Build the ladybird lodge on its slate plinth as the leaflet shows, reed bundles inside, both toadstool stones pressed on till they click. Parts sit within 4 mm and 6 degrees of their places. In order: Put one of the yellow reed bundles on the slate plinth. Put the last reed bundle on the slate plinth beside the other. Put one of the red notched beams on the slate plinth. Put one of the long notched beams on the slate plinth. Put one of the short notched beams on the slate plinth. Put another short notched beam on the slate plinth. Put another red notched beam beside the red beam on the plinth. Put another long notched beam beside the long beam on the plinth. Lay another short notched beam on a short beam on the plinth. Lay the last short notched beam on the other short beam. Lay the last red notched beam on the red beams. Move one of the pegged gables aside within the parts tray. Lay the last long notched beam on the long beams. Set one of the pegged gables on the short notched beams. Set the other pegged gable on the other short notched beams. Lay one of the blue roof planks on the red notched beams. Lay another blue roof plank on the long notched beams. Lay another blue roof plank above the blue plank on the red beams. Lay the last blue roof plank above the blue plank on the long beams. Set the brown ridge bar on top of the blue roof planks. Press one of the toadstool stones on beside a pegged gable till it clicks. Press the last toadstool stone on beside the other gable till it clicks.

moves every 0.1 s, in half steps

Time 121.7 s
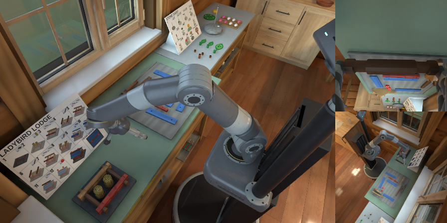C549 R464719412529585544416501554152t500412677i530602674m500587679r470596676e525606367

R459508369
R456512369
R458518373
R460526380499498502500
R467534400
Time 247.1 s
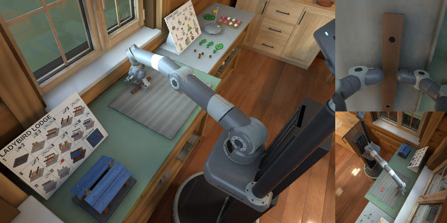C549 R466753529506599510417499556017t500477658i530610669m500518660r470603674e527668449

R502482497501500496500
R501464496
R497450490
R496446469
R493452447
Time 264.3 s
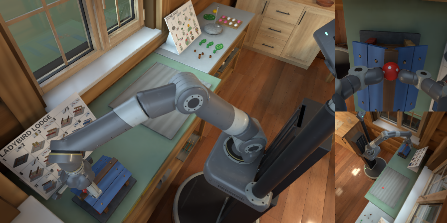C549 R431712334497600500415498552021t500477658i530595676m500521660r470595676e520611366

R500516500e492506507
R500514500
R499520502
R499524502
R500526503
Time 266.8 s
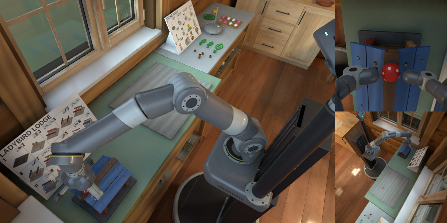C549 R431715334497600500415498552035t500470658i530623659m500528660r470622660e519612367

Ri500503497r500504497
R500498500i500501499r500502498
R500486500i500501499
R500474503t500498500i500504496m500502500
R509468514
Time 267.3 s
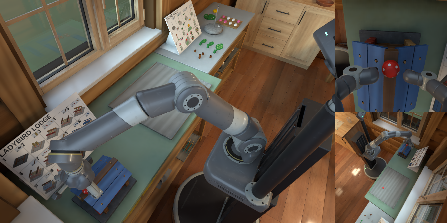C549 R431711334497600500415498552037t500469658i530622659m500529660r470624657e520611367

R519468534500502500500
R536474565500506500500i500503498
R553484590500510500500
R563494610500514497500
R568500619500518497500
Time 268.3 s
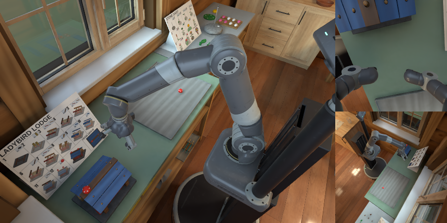C549 R463710391497600501435498576039t500468658i530625657m500530660r470624657e548590385

R568516622501524498500
R568518622501526498500
R568520622501526498500
R568520622501526498500
R570520620501528498500
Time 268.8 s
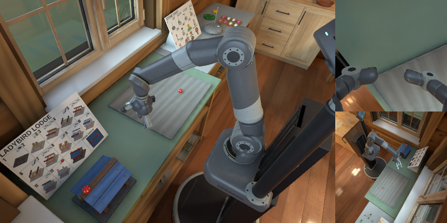C549 R482715424499600501455498589039t500468658i530625657m500530660r470624657e556588392

R571522621501528498500
R568522622501526498500
R570524623501526498500
R568526622503526500500
R570526620503526500500
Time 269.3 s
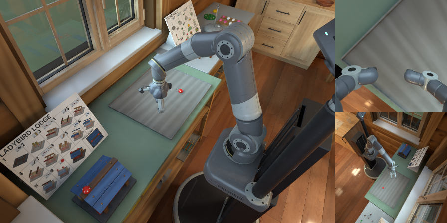C549 R501722458500600502479498598039t500468658i530625657m500530660r470624657e557590402

R568526622503526500500
R568528619502524501500
R568530619502522501500e503528565
R570530620503522500500e503534570
R568532622503522500500
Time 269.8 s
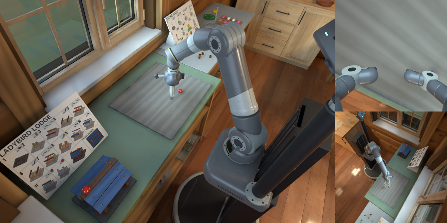C549 R520730491500600502502498600039t500468658i530625657m500530660r470624657e557598420

R565536617503520500500
R564538611504518501500
R555536597504514501500
R543534575502510501500
R527528548
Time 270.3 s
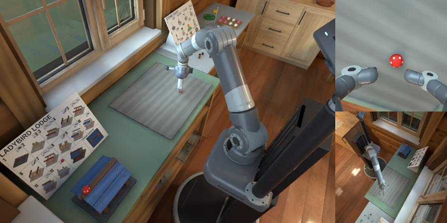C549 R535740517501600502515497599039t500468658i530625657m500530660r470624657e558611438

R514522525503502500500
R503510510
hold
hold
hold
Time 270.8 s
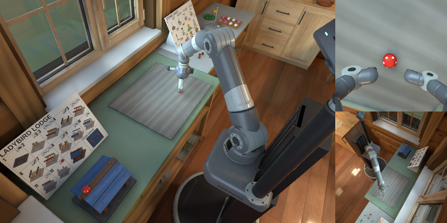C549 R536742519501600504516496599039t500468658i530625657m500530660r470624657e557613441

R500510500
R500522500502500501500
R500538500
R500546500
R500540500
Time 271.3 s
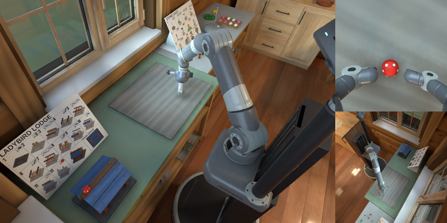C549 R536751519500600504516496599039t500468658i530625657m500530660r470624657e556617444

R500526500
R501512498
hold
hold
Rt500505500m500496500
Rt500512500m500488500
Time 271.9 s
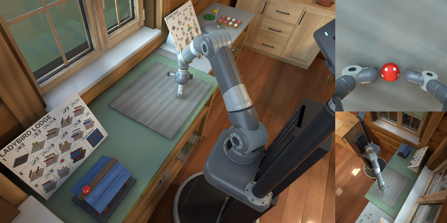C549 R536753519500600504516496599035t500470658i530625657m500528660r470624657e556618445

Rt500502500i500499501m500497499r500499501
Rt500501500i500501500m500498500r500501500
Ri500500501m500498499
Rt500502498i500495504m500492497r500495504
Rt500505497i500493506m500488495r500492507
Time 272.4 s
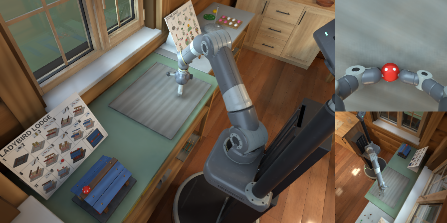C549 R536753519500600504516496599024t500473657i530622659m500521659r470620661e556618445

Rt500501500i500502499m500501501r500502498
Rt500502500i500502498m500499500r500506495
Ri500498501m500499500r500504496
Rt500503499i500494505m500497499r500499500
R499502502t500503499r500497502
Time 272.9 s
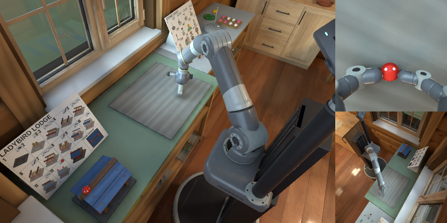C549 R536753519500600504516496599023t500474657i530619662m500520659r470620661e556618445

Ri500495504r500493505
Ri500495504m500497500
Rt500503499r500494504
R500500500i500497502
R500490500
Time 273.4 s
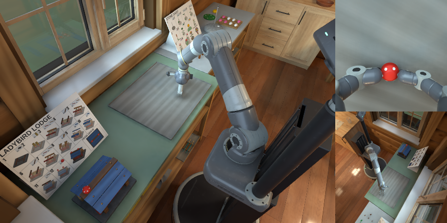C549 R536752519500600504516496599022t500474657i530612667m500520659r470612666e556618445

R498478496
R491462486t500504499m500495498r500500501
R482452467498498499500i500499501m500494498r500498502
R466446439498492499500t500505498i500497502m500493497r500496503
R451446413498486499500i500495503m500492497r500495503
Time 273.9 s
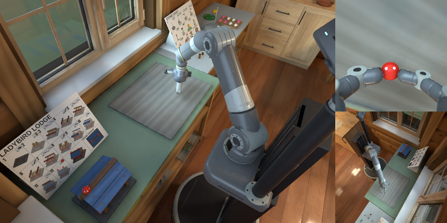C549 R530741509500600504511496599022t500475658i530610668m500520660r470610668e556610437

R441448395498480499500t500506498i500495503m500491496r500495503
R437452387498478499500i500494503m500490496r500494503
R437456385498476499500t500507497i500494503m500489495r500494503
R435458381497474500500i500494504r500494503
R433462379497472500500t500508496i500494503m500488494r500494503
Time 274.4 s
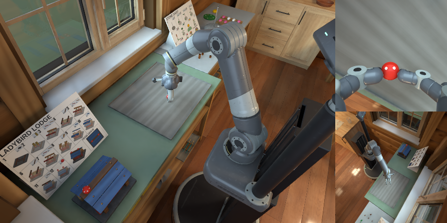C549 R513728478499600504489496599021t500475658i530602673m500520660r470602672e556596416

R434464382498470499500i500494503m500487494r500494503
R432466381498470499500
R432466381498470499500i500497502r500496502
R434468382498470499500
R435470381497470500500
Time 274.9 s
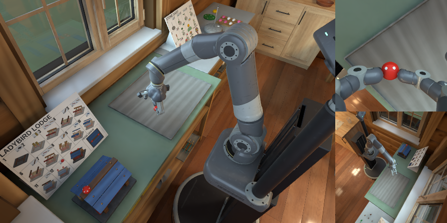C549 R495719445499600504461496592021t500475658i530596676m500520660r470596675e559589399

R433472379497468500500
R432472381498468499500
R432474381498470499500
R434476382499470502500
R435476381499470502500
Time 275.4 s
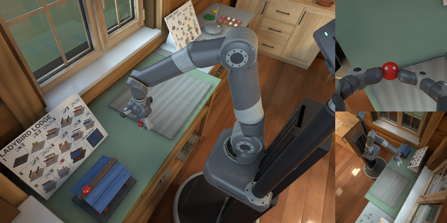C549 R476712412497600503436496577021t500475658i530596676m500520660r470595676e558587389

R433476379498472499500e476506485
R432480378498474499500
R432484381499476502500
R435486381499476502500
R437490385499478502500
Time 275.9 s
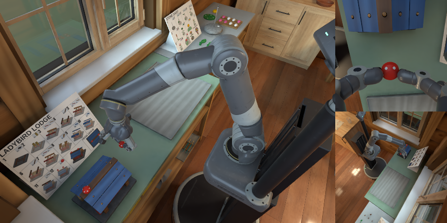C549 R458707379497600503419496559021t500475658i530596676m500520660r470595676e548590384

R445498401499484502500
R456504422499488502500
R471508448
R485512474
R494510491
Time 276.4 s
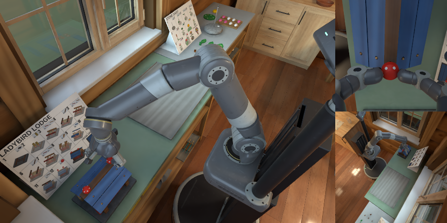C549 R449709363497600502415496553021t500475658i530596676m500520660r470595676e539595379

hold
hold
hold
R500508503501498498500
R499516504
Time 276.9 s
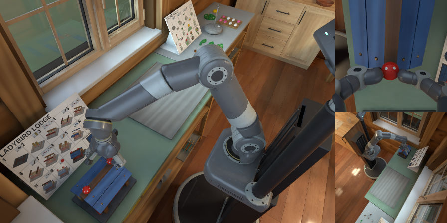C549 R449710363497600502415496552021t500475658i530596676m500520660r470595676e538596379

R499518502
R502516501
R502514501502500501500
R499516502
R500514500
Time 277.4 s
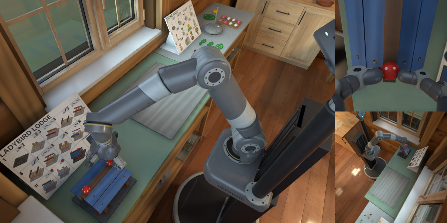C549 R449713363497600503415495552021t500475658i530596676m500520660r470595676e536597379

R502520501
R502524501
R502526501
hold
hold
R500510503
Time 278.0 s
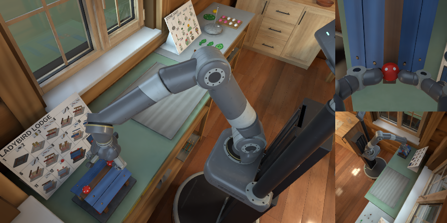C549 R449714363496600503415495552022t500475656i530596676m500521659r470595676e536597379

R500500503500500497500t500506499i500499500m500490497
R502500501t500502499m500497499
Rt500499499i500501500m500501499
Rt500498499i500501500m500503499
Rt500496500m500504500
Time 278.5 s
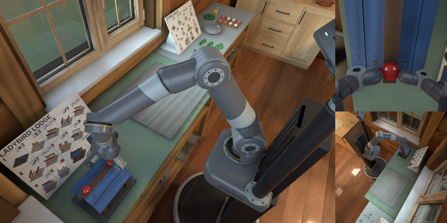C549 R449714364497600503415496552023t500475656i530596676m500521659r470595676e536597379

Rt500495500m500505500
Ri500508496m500505500r500508496
Rt500497501i500516491m500504501r500516491
Ri500517490m500503501r500517490
Ri500514490r500516490
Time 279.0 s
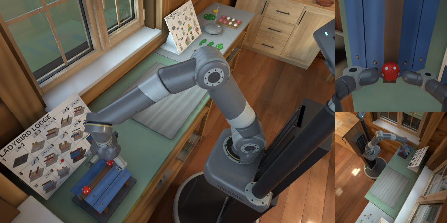C549 R449714364497600503415496552034t500470657i530609669m500527659r470608669e536597379

Ri500511491r500512492
Ri500511491r500510493
Rr500507494
Ri500505496
Ri500502498r500502498
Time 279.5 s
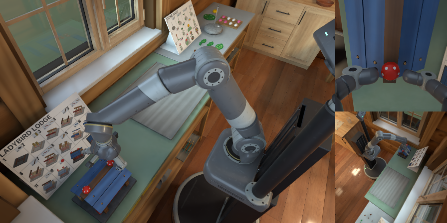C549 R449714364497600503415496552036t500469657i530623658m500528660r470621660e536597379

R500498500t500496500m500505500r500503497
R500488500t500492505m500513510r500503497
R502472501t500487514m500512515r500505496
R510452503t500486516
R523436502m500507508r500505496
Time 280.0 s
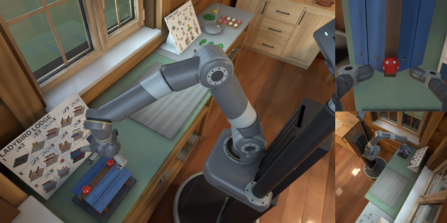C549 R450708364497600503415496552061t500457669i530624657m500541673r470622660e539595379

R540414503500500497500r500504496
R555402504498500496500t500497503m500503502r500502498
R556408505t500501500
R551424506498500496500t500501499
R539452505
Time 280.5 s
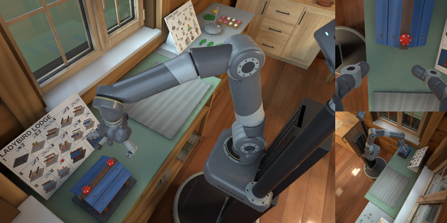C549 R463685365498600501415497552071t500451675i530624657m500546677r470625656e558586378

R526478502
R513492500
hold
hold
hold
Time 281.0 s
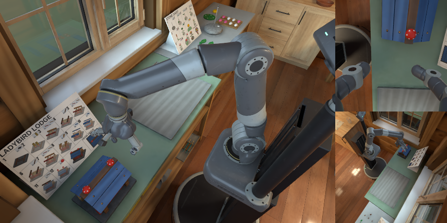C549 R467682365499600501415499552070t500452674i530624657m500546677r470625656e561585378

hold
hold
hold
hold
hold
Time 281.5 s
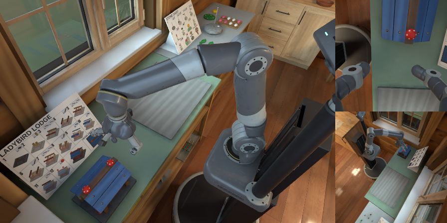C549 R467682365499600501415499552070t500452674i530624657m500546677r470625656e561585378

hold
hold
hold
hold
hold
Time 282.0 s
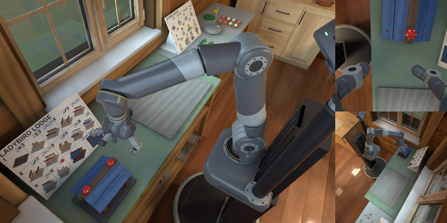C549 R467682365499600501415499552070t500452674i530624657m500546677r470625656e561585378

done
